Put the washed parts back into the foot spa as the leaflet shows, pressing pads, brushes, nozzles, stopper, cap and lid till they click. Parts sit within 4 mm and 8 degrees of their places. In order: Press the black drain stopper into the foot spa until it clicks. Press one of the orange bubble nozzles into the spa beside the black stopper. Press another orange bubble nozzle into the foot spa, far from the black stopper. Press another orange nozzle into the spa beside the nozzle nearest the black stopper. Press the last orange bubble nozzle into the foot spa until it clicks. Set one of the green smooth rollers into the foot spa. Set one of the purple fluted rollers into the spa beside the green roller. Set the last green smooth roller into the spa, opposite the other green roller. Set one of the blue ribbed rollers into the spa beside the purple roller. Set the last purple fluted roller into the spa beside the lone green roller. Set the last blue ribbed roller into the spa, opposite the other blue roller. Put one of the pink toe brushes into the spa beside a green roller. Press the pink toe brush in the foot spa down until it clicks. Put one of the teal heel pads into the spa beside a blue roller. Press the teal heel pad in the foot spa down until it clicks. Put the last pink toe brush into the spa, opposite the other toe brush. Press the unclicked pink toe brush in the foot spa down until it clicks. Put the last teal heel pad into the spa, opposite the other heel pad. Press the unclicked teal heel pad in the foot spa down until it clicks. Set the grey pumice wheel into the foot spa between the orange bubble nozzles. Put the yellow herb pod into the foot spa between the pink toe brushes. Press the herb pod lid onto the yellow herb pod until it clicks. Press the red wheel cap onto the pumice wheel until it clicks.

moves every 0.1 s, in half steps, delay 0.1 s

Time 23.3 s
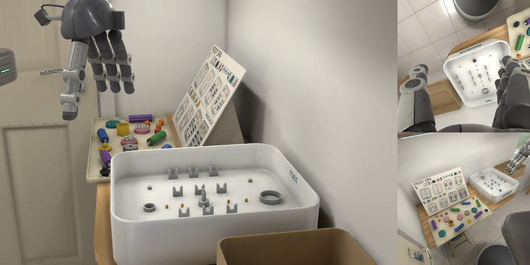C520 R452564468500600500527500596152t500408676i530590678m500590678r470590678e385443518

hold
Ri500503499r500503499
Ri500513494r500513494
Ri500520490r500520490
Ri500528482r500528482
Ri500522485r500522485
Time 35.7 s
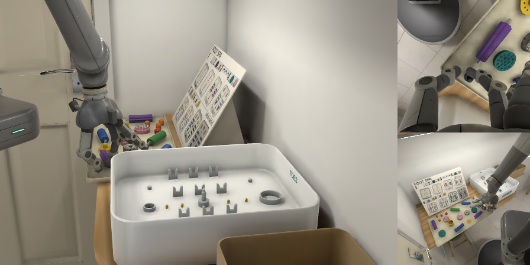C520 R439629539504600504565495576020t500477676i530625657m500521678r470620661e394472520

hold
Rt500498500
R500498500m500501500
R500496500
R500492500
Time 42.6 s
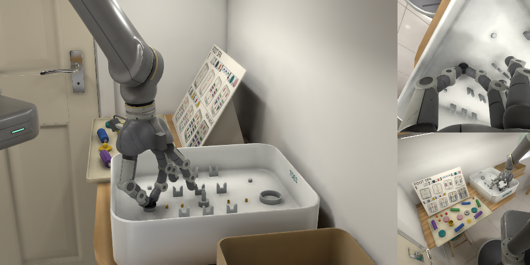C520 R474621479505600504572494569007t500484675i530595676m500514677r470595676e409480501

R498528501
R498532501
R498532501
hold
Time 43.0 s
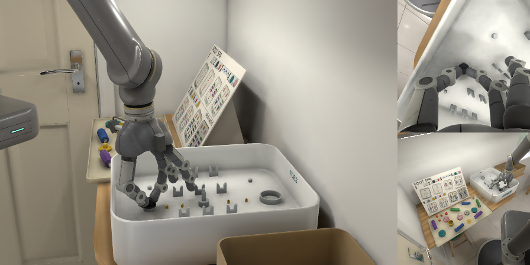C520 R474622479506600504572493569007t500484674i530595676m500514676r470595676e409480500

hold
R498522501t500509497m500485495
R498512501t500501500m500499500
R499506503t500498500m500501500
R499500503499500503500t500497500m500502500
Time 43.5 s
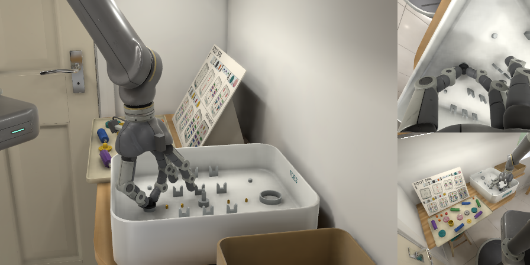C520 R474622479505600504572493569008t500484674i530595676m500515676r470595676e408480500

R499496503t500496500m500503500
R499488503t500491500i500508496m500508500r500508496
R501468509500496500500t500488501i500517491m500510501r500519490
R504448524500490500500t500490501i500517491m500509501r500520488
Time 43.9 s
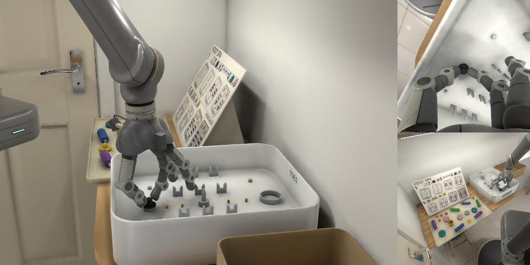C520 R474621479504600504572494569016t500479675i530596675m500519676r470596675e408479501

R506444556500478500500t500494501i500516489r500516489
R511450586500466500500i500514489m500503501r500513490
R513458602498460501500i500511491
R514464608498458501500i500508494
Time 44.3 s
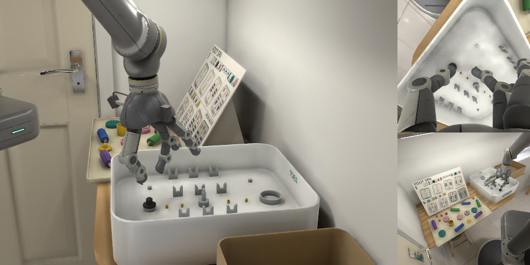C520 R476608494504600504556494583034t500470676i530619662m500528678r470620661e399474507

R514472611501458502500r500503498
R512478612501458502500
R512486612500458500500
R514496611502456499500
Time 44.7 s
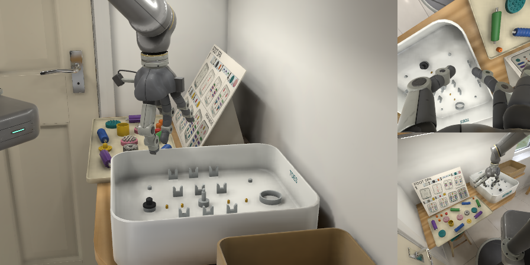C520 R478602516502600504530495595035t500470676i530625657m500528678r470625657e398473512

R515526605503456501500
R519552593501458502500e555528528
R518570574500462500500
R513572556502470499500
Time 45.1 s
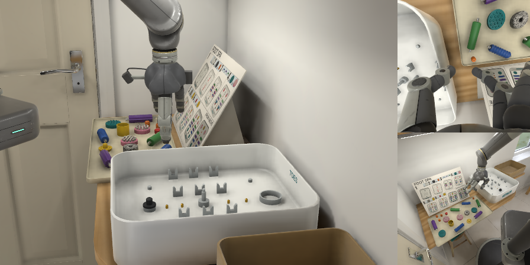C520 R482609541499600505493495600035t500470676i530625657m500528678r470625657e410479519

R507562532502482499500
R504548514502490499500
R502526506
R500508500
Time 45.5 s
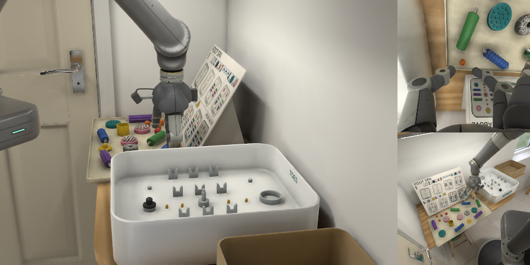C520 R483621548498600505480495598035t500470676i530624657m500528678r470625657e417484521

hold
hold
R501516497t500504500m500496500
R499530496t500505500m500495500
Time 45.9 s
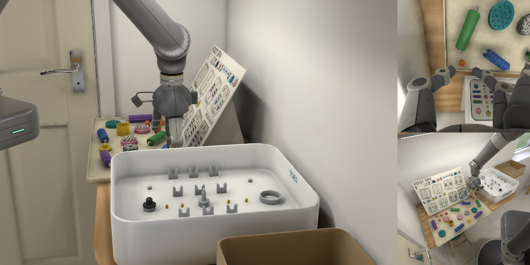C520 R483622548499600505480495598035t500470676i530624657m500528678r470625657e417485520

R501534497m500495500
R501530497t500505500m500495500
R499522498t500505500m500495500
R499514498t500505500m500495500
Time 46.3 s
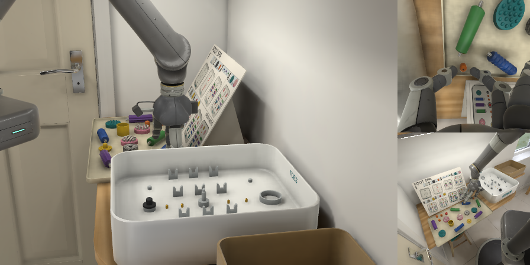C520 R484629547499600505480495598025t500475676i530624657m500523678r470625657e421488521

R500508500t500505500m500495500
Rt500505500m500495500
Rt500505500m500495500
Rt500501499m500496498
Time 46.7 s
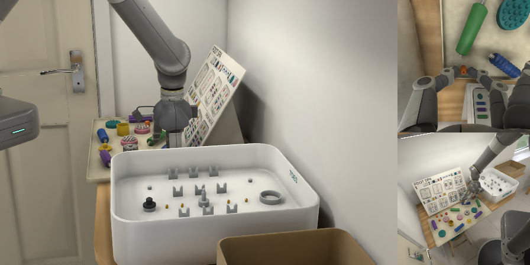C520 R484631547499600505480495598014t500480676i530624657m500518679r470625657e422489521

Rt500505498i500497502m500490496r500497502
Rt500509496i500493506m500485493r500493506
Rt500510496i500492506m500485494r500493506
Rt500511496i500492506m500485494r500492506
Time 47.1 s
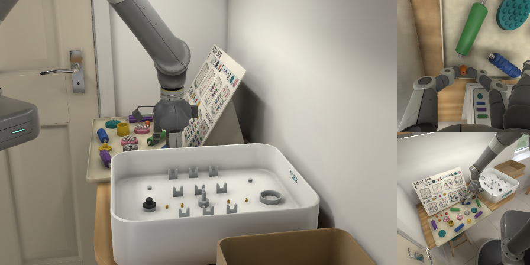C520 R484631547499600505480495598012t500480676i530621660m500516678r470622660e422489521

R500496500i500492506r500492506
R499476498i500492505r500492506
R499452496i500492505r500492505
R497424481500498500500i500492505r500492505
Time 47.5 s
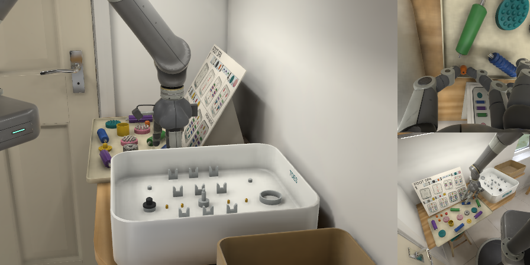C520 R484628547499600505480495598012t500481675i530610668m500516677r470611668e419486520

R495406463500496500500i500492505r500493504
R493402442500496500500i500492505r500492504
R496412421500496500500i500492504r500493504
R499440400499494503500
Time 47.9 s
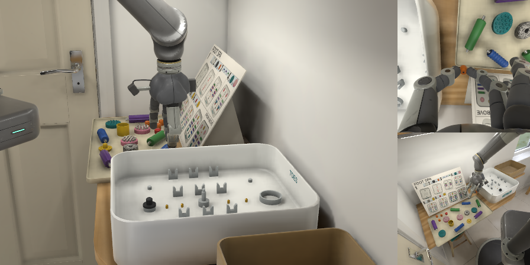C520 R482610539500600505478495597012t500481675i530602673m500516677r470603672e409479515

R500470385499494503500r500495502e478490471
R503492378500494500500i500497501r500497501e493498471
R502506376500496500500
R502518376498496501500r500498501
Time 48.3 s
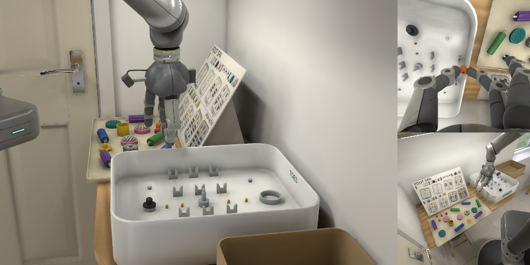C520 R483602512499600506473494596012t500481675i530596676m500516677r470596676e403476506

R502528381498494501500
R501538393498494501500
R498544410500496500500
R499546441499496498500
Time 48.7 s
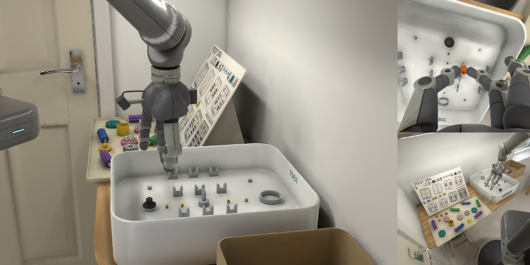C520 R483607489498600505469494595012t500481675i530595676m500516677r470595676e406479499

R499542469
R499526491
hold
hold
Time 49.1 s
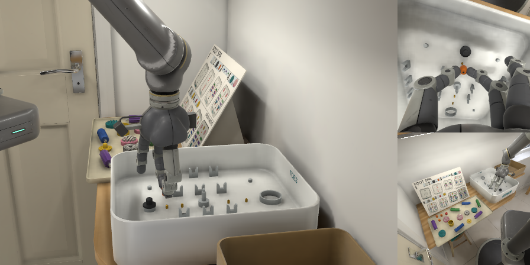C520 R483616480499600505467494594012t500481675i530595676m500516677r470594677e411482494

R500498500
R502502499
R501512497
R501520497
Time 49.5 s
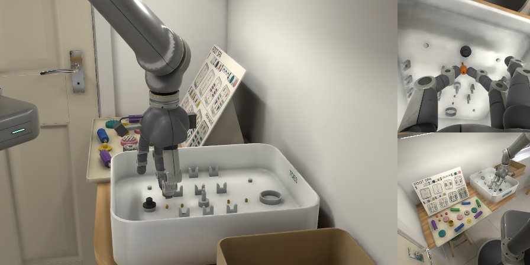C520 R483616480499600505467495594012t500481675i530595676m500516677r470594677e411483494

R499522498
R500518500
R500518500
R500516500
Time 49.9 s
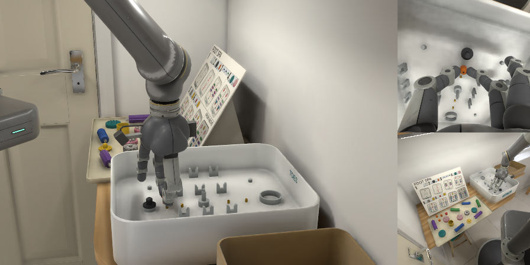C520 R483621480499600505467495594012t500481675i530595676m500516677r470594677e413484493

hold
hold
R500504500
hold
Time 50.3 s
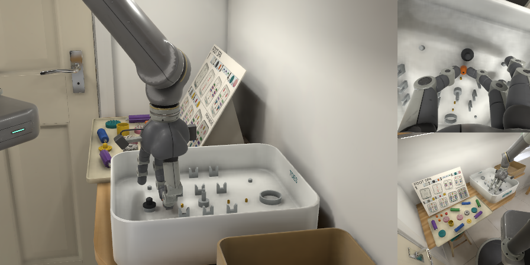C520 R483622480499600505468495594012t500481675i530595676m500516677r470594677e414485492

R500506500t500514494i500502499m500481492r500502499
R500512500t500524489i500505498m500466483r500505498
R499518498t500532483i500503499m500455472r500504498
R499522498t500532482i500501500m500454471r500501499
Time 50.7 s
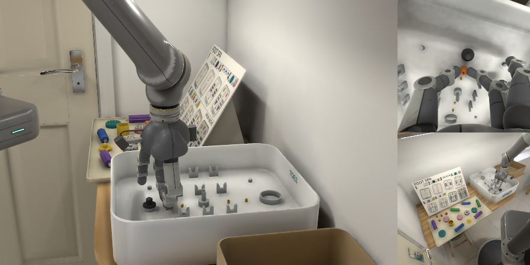C520 R483623480499600505468495594010t500482675i530597675m500516677r470597675e414485492

R498526501t500531483i500498501r500498501
R498530501i500497501m500453471r500497501
R497534502t500530484
hold
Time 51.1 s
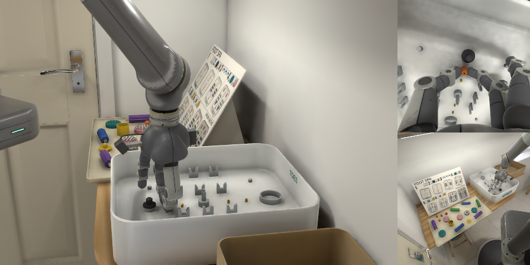C520 R483625480500600505467495594010t500484673i530595676m500517677r470595676e415486492

R496526501
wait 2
R496518501t500515493m500473488
R496510501t500501500m500499500
R496506501t500499500m500501500
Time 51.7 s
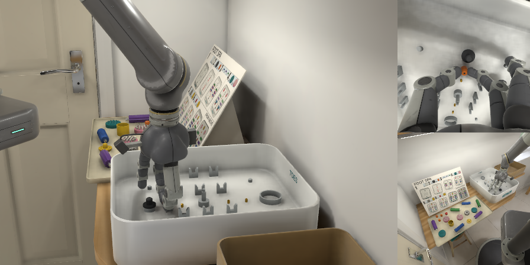C520 R483624480499600505467495594011t500483674i530595676m500517677r470595676e415486492

R497500499t500498500m500502500
R498496501t500497500m500502500
R497488502t500491500i500508496m500507500r500509496
R498462508500498500500t500488501i500516491m500509500r500519490
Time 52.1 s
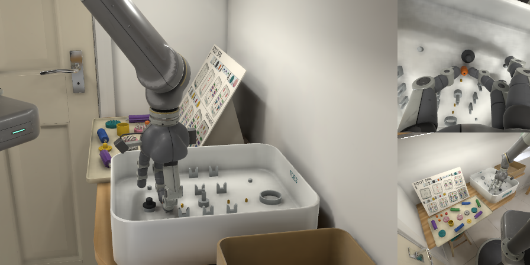C520 R483624480499600505468495594017t500480674i530595676m500520677r470595676e415486492

R497436521500494500500i500517491m500507501r500520488e469472525
R493424550500484500500t500494502i500516490r500516489
R486426584498476501500t500498501i500514490r500513490
R483442608498474501500i500511491
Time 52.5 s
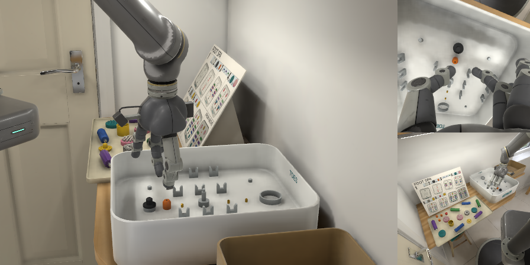C520 R481610488499600505459495591035t500470675i530614665m500528678r470616664e408480497

R481460620501472502500i500508493r500506495
R482478625501472502500
R480490626501474502500
R480498629501476502500r500501499
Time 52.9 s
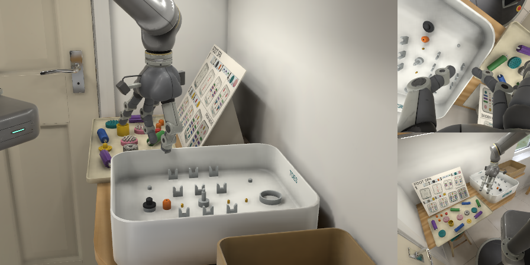C520 R476602519497600504439495579036t500469676i530624657m500528678r470624658e399474508

R481504628500476500500
R481510628500474500500
R480514629501474502500
R480516626503474501500
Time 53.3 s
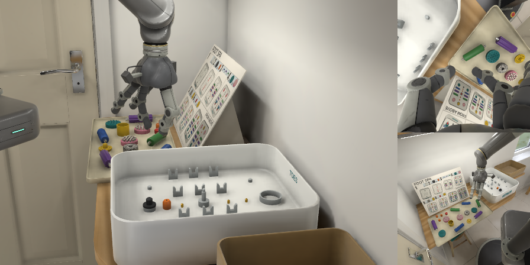C520 R473603544496600503426496568036t500469676i530624657m500528678r470624657e400474513

R480518626502474499500
R480520626502474499500e529520548
R480520626503474501500
R482522625500474500500
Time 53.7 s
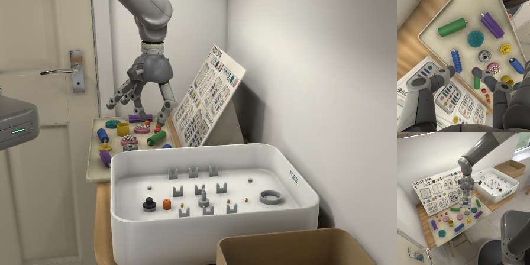C520 R468607572496600502414495551036t500469676i530624657m500528678r470624657e407478522

R481524623500474500500
R480526626502474499500
R480528626502474499500
R479526624502472499500
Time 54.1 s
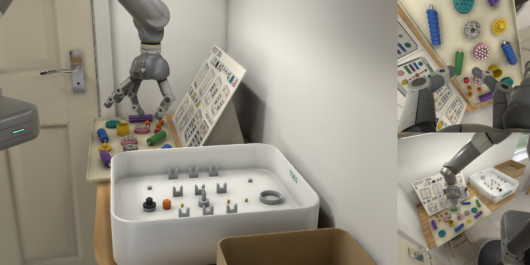C520 R464613600495600501406495533036t500469676i530624657m500528678r470624657e415486535

R481524623502474499500
R483522615502476499500
R483522605502478499500e512548569
R487524581503482501500e506542556
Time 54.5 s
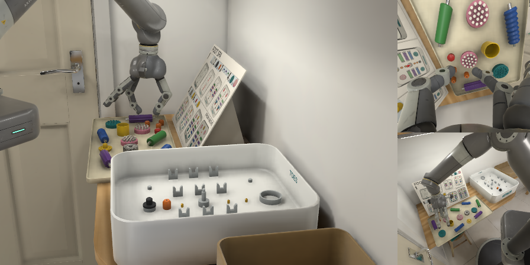C520 R459618627495600500401495514036t500469676i530624657m500528678r470624657e421497551

R492524553502488499500e505532537
R498514523
R499502506
hold
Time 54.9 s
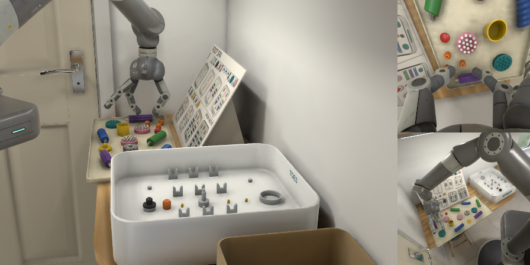C520 R458623637495600499400495506036t500469676i530624657m500528678r470624657e422505560

hold
R502516499t500504500m500495500
R502530499503498501500
R502534499t500504500m500494500
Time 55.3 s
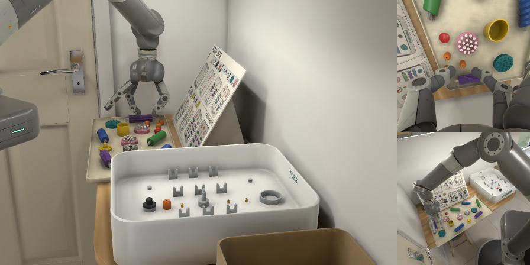C520 R458625637495600500400495506032t500471676i530624657m500526678r470624657e423505560

R501528497500500500500t500504500m500494500
R499522498t500504500m500494500
R500514500t500504501m500494500
R502506499t500504501m500494500
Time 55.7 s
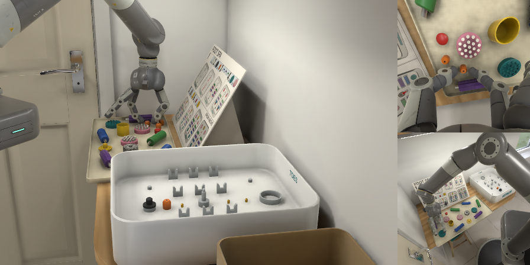C520 R458631637495600500400495506021t500475676i530624657m500520678r470624657e425508561

R500502500t500505500m500494500
Rt500506500m500494500
Rt500503499m500496498
Rt500506497i500497503m500490495r500496504
Rt500510496i500493505m500484493r500493506
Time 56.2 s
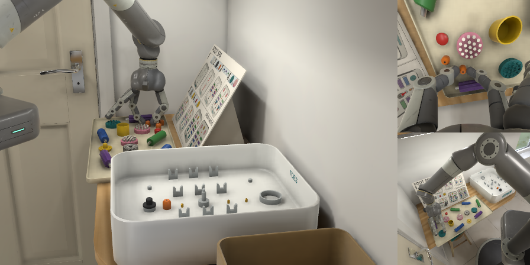C520 R458631637495600500400495506014t500479677i530624657m500516679r470624657e425509562

Rt500511496i500493506m500483493r500493506
Rt500511496i500492506r500492506
R501496497i500492506r500492506
R501476494i500492505r500492506
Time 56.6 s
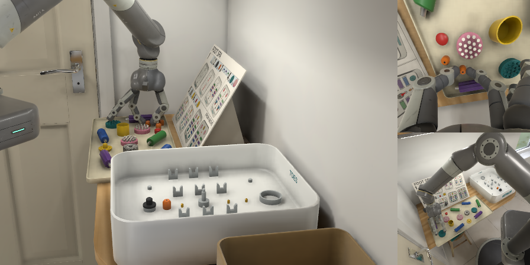C520 R458631637495600500400495506012t500479676i530617663m500515678r470617663e425509562

R504454485500502500500i500492505r500492505
R513444451500510500500i500492505r500492505
R523448412500516500500i500492505r500492505
R532456390501518502500i500492504r500492505
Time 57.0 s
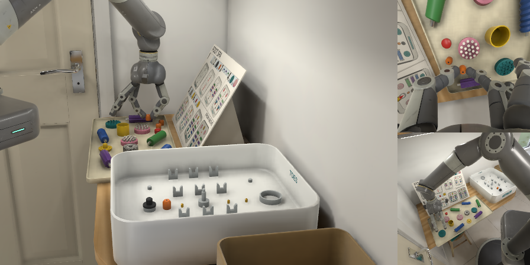C520 R460622629495600501401495511012t500479676i530606670m500515678r470606671e423499552

R534466381501520502500i500492504r500494503
R533474380498520501500i500493504r500497501
R535474379498518501500
R537474379498518501500i500496502r500497501e478466442
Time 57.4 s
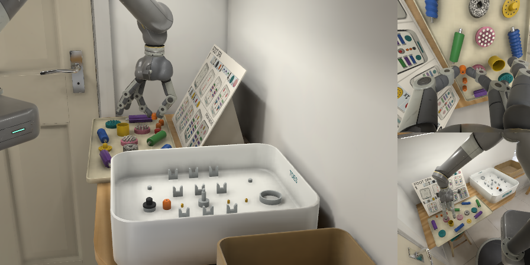C520 R467615606495600502403495524012t500479676i530598674m500515678r470599675e420491539

R537476379498520501500r500496502
R536476380498520501500
R537476379498518501500
R538478381498518501500
